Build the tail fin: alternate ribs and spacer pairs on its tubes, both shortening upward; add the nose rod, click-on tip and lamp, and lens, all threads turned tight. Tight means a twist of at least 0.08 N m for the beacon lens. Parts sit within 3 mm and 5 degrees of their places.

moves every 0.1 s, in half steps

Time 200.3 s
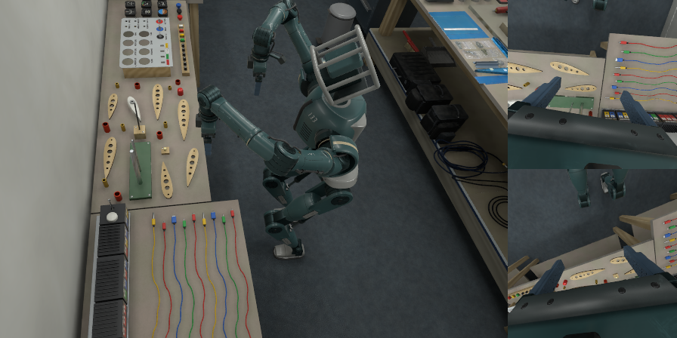C554 R531748533500600500504500400110e556708601 L489758461499600500503500400110e547717416

R500500500500500500460
R500506509500506500460 L503500497502494499500
R499518522500514500460 L507500490501486497500
R497530537501524502460 L512498482502476495500
R496540550501534502467 L518498477504468494500
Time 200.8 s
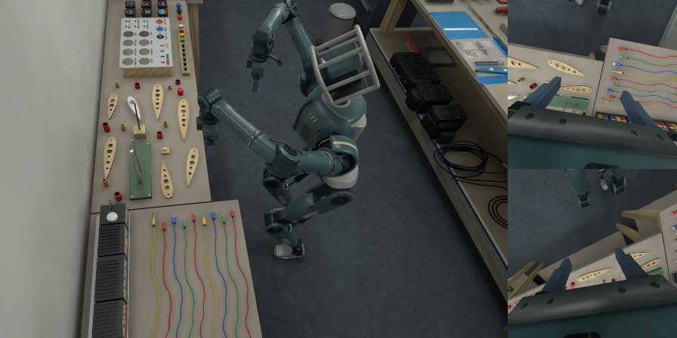C554 R530753539499600501491500400076e557710605 L490758459502600501516501401110e548717414

R495544557501538502500 L521498473505464491500
R495546557501538502500e527524545 L521496473505462491500
R495546557501538502500 L519498474505462491500
R496546559502540504500 L518498472505462491500
R496546559502538504500 L518498472505462491500
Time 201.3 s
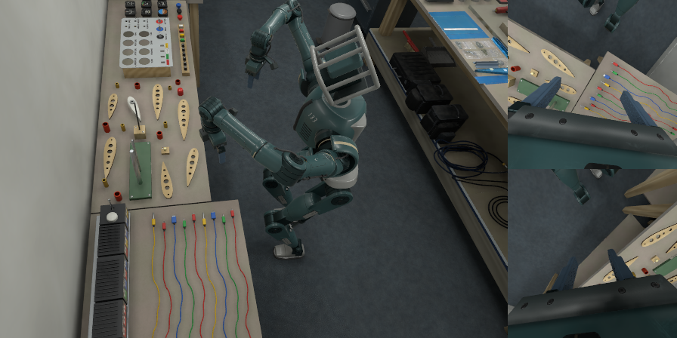C554 R529765554497600502456500410057e564717618 L496757451508599508549503413110e553717407

R495546557503538501500 L519498474506462493500e523498474
R496546559503540501500 L519498474506462493500e524496476
R496546559501540502500 L519496474505462491500
R496546559501538502500 L519496474505462491500
R496548559503538501500 L519498474505462491500
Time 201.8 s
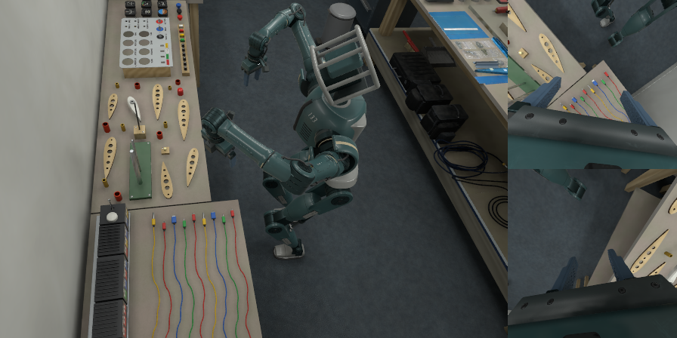C554 R528778569497600503427500431057e570728628 L501756444510598516577503436110e559718400

R496548559503540503500e530536528 L516498473506462493500
R496546559503540503500 L517498475506462495500
R496544559503538501500 L517498475507462497500
R498546558502538499500 L516496473507464497500
R496548559503538501500 L515496474508462499500
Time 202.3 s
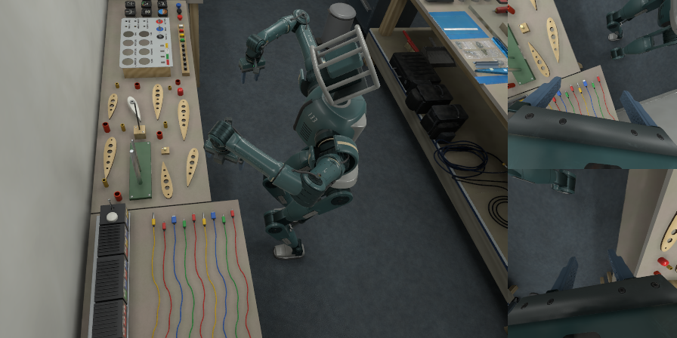C554 R527791585498600506407501462057e578739635 L505756437507596526594503466110e567720392

R496546559503538501500 L515496476508462499500
R496546559503538501500 L515498474511462500500e540512471
R497546556503538501500e525544513 L513498475511464500500
R498548558503538501500e525544511 L515496474509462500500
R496546559503538501500 L515496474509462500500
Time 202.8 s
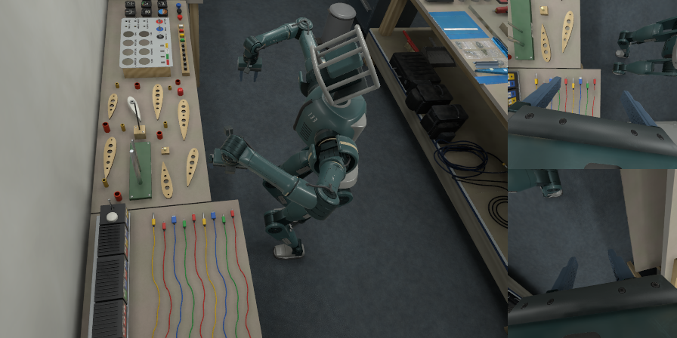C554 R526803600500600509400501497057e586750639 L509755430495594535600504502110e577724384

R496546559503540501500 L515498474509462500500
R497546556503538501500 L514498472509464500500e532536474
R497538547503532501500 L514496472509464500500e531540475
R498530538503526501500 L514496472509462500500
R497518523503516501500 L514496472509462500500
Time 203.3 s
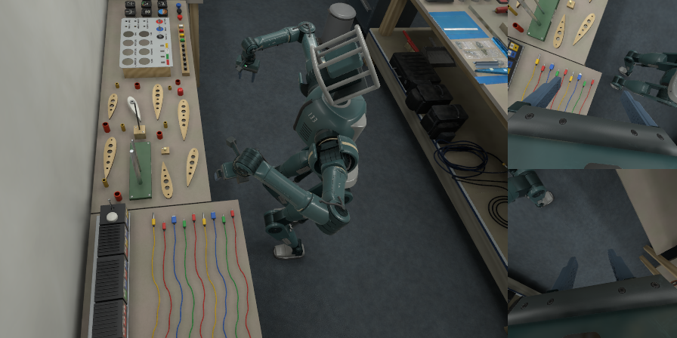C554 R525813613503599510404500527057e591756640 L513754423481590539593503536110e587733377

R500508509 L512498473509462500500
L511498471508462503500
L513496470507462506500
L513496470505462506500
L513496470505462506500
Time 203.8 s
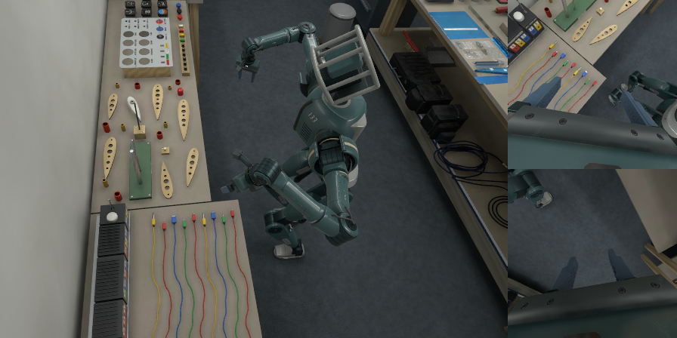C554 R525814614503599510404500527057e591756640 L516753415464586536574503567110e596744373

L512496468505464506500
L512496468506462508500
L512496468503462507500
L512496468503462507500
L514496467503462507500
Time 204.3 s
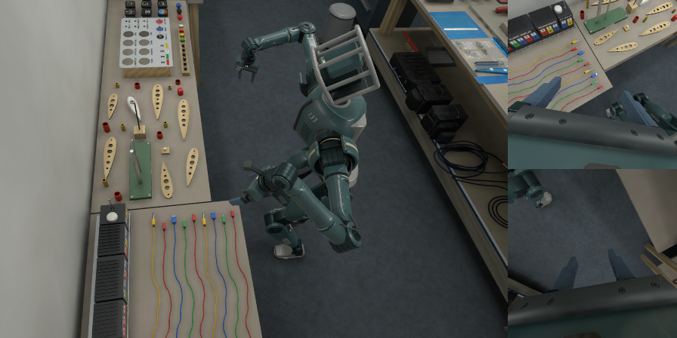C554 R525814614503599510404500527057e591756640 L520752406447582524546504589110e602754371

L513498466504462509500
L513496466504462509500
Re500502500 L514496467505462506500e521522502
L514496467505464506500
L516498467503464507500
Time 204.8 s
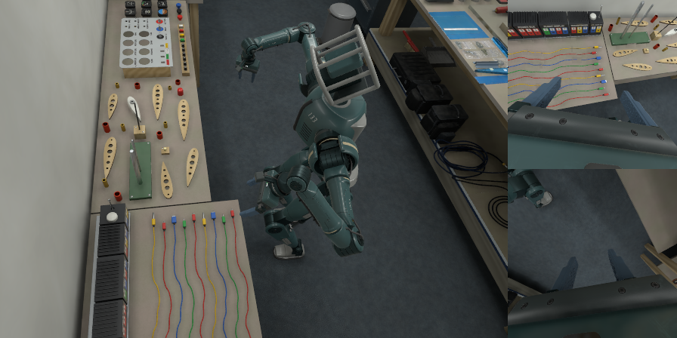C554 R525814614503599510404500527057e591756640 L524751397436576507513502599110e607762371

L513496470503468507500
L510498478502476505500
L505500487502484504500
hold
hold
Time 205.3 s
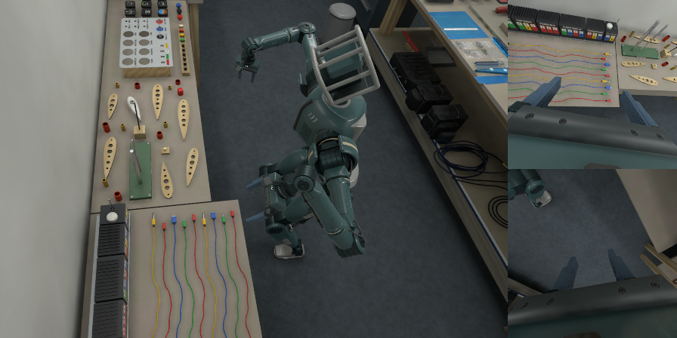C554 R525814614503599510404500527057e591756640 L526751393432574497497500600110e610765372

L500500500
B503501505
B511503517
B523505533
B534508548
B542511560
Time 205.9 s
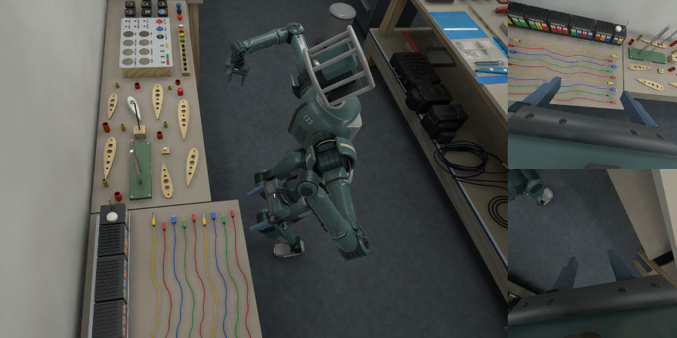C554 R508814603502599511402499519057e571756635 L528750384433574491488501599110e613765369

B546513567
B548514570
B547514569
B543512564
B536510553
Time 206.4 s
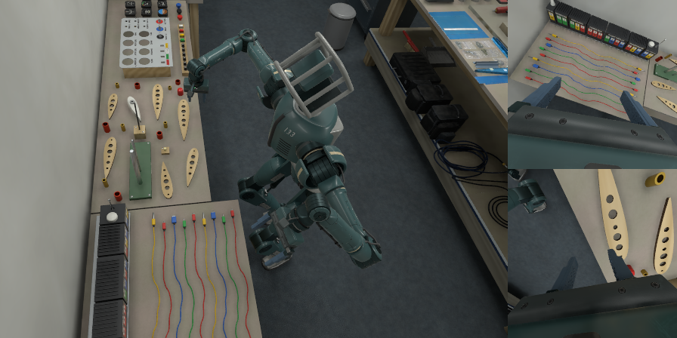C554 R463814564499599511400500494057e516756611 L536751356437574475464500593110e623765364

B527507540
B516504524
hold
hold
hold
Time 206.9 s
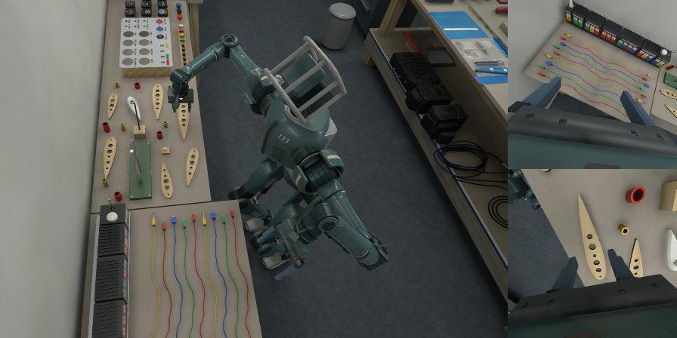C554 R452814550498599511401500486057e501756601 L541751349439574470457501590110e627765363

hold
hold
hold
R500518500
R500538500
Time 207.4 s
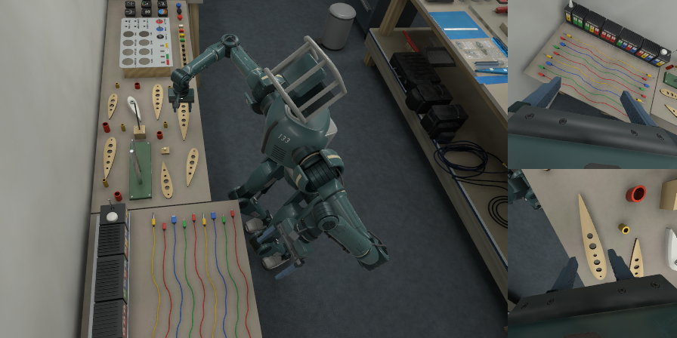C554 R452815550498599511401500486057e501756601 L541751349439574470457501590110e627765363

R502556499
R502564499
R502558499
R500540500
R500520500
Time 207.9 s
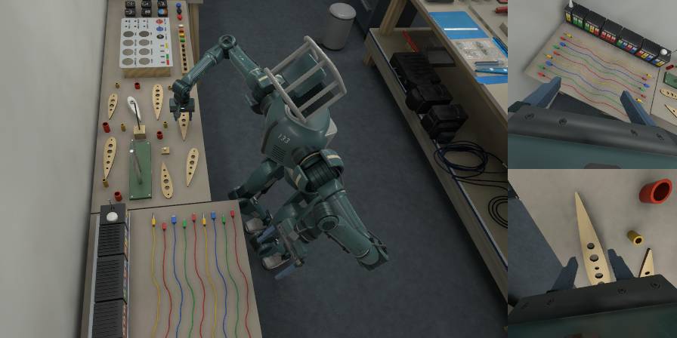C554 R452829550498599511401500486057e499757600 L541751349439574470457501590110e627765363

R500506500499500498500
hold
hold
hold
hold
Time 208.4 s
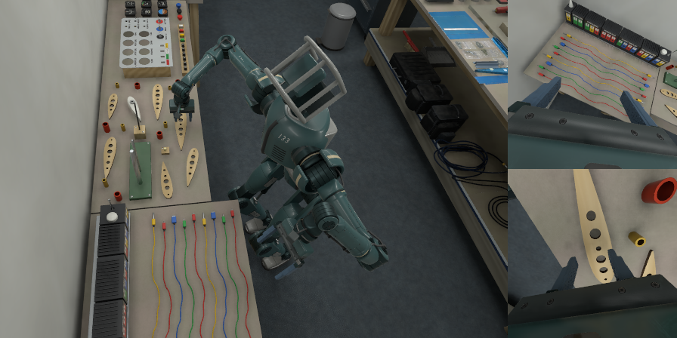C554 R452830550499599511401501486057e499757599 L541751349439574470457501590110e627765363

hold
hold
hold
R498500477
R497500449500498500500
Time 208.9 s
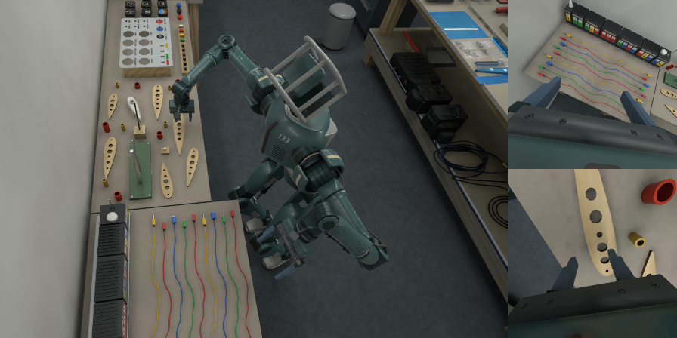C554 R452830548499599510401501486057e497756599 L541751349439574470457501590110e627765363

R493500422
R492500409
R493498420
R494498443
R498500470
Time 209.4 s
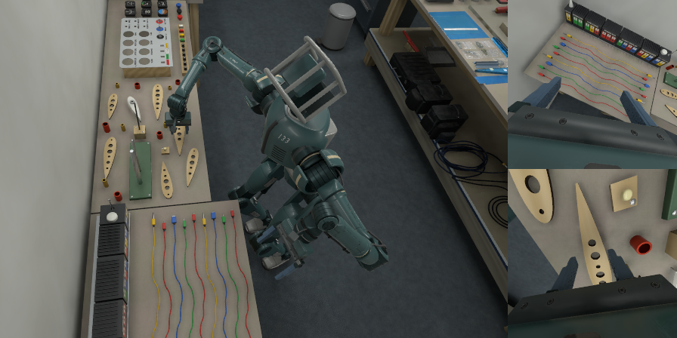C554 R450829529499599511401501485057e483751585 L541751348439574470457501590110e627765363

hold
hold
hold
R498516501
R496532502498498501500
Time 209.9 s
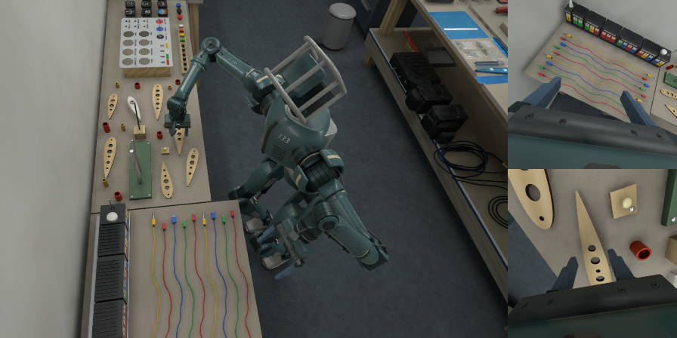C554 R450832527499599510401500485057e482751584 L541751349439574470457501590110e627765363

R498534501
R499526503
R501522502
R500516500
R500510500
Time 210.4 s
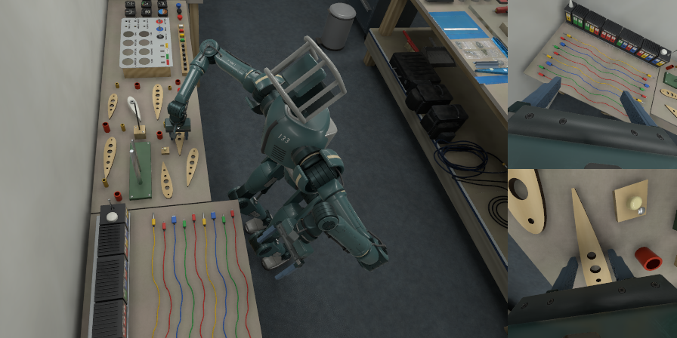C554 R450838527499599510401500484057e481753583 L541751349439574470457501590110e627765363

hold
R500500500
R500500500500502500473
hold
R500500500500500500500
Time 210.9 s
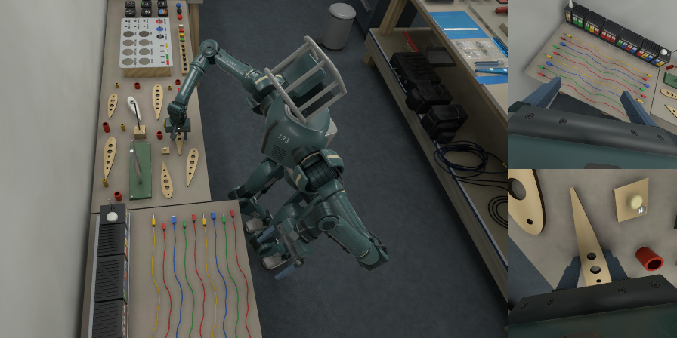C554 R450838528499599510401500485044e481753583 L541751349439574470457501590110e627765363

hold
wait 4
R500498500
R500490500
R500480500
R500476500
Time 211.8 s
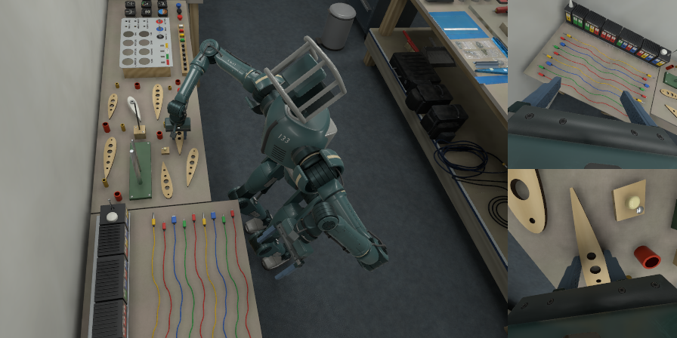C554 R450836528499599510401500485043e481753584 L541751349439574470457501590110e627765363

R500478500
R500486500
hold
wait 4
R499502498
hold
